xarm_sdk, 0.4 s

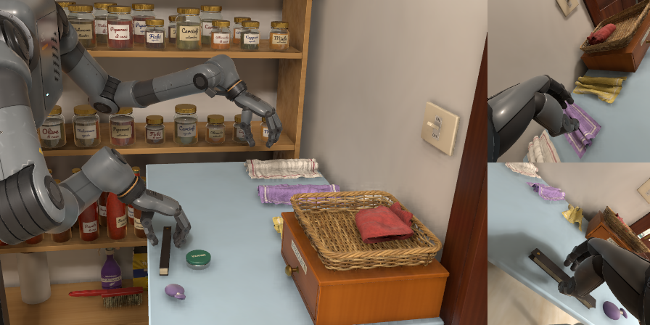R 359 -90 37, 8 0 -100, 100 6 8, 33, tips 17 22 123, 26 71 125, 6 71 124, -15 72 121. L 621 150 182, 12 -7 -99, -89 44 -14, 32, tips 17 -22 123, 26 -71 125, 6 -71 124, -15 -71 121. Base. Camera 342 -1144 630, 17 92 -36, 99 -16 4
right.set_servo_cartesian([359.5, -90.2, 36.9, 175.5, 0.1, 93.2])
right.set_gripper_position(290)
right.move_thumb(16.9, 22.0, 123.4)
right.move_index(25.7, 71.2, 124.6)
right.move_middle(5.6, 71.4, 124.3)
right.move_ring(-14.8, 71.8, 120.8)
left.set_servo_cartesian([620.5, 149.7, 182.4, -171.9, -0.6, -116.7])
left.set_gripper_position(280)
left.move_thumb(16.9, -22.5, 123.5)
left.move_index(25.7, -70.5, 124.8)
left.move_middle(5.6, -70.7, 124.4)
left.move_ring(-14.7, -70.9, 120.6)
base.move(0.0, 0.0, 0.0)

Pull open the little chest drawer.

right.set_servo_cartesian([364.1, -92.0, 67.6, 175.1, 0.0, 93.2])
right.set_gripper_position(293)
right.move_thumb(17.0, 21.7, 123.4)
right.move_index(25.4, 71.2, 124.6)
right.move_middle(5.6, 71.5, 124.3)
right.move_ring(-15.3, 71.8, 120.8)
left.set_servo_cartesian([620.6, 149.6, 182.4, -171.9, -0.6, -116.7])
left.set_gripper_position(279)
left.move_thumb(17.0, -22.4, 123.4)
left.move_index(25.6, -70.6, 124.8)
left.move_middle(5.6, -71.3, 124.6)
left.move_ring(-14.9, -71.5, 120.7)
base.move(0.1, 0.0, 0.0)
